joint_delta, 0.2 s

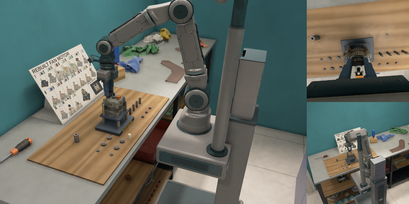R joints -9 9 5 115 0 56 16, 453 94 182, -1 0 -100, -3 -100 0, 30. Torso joints 452. Base. Camera -165 1176 827, 30 -82 -49, -93 -36 2

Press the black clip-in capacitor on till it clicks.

R500496500496500508500499 B500500500
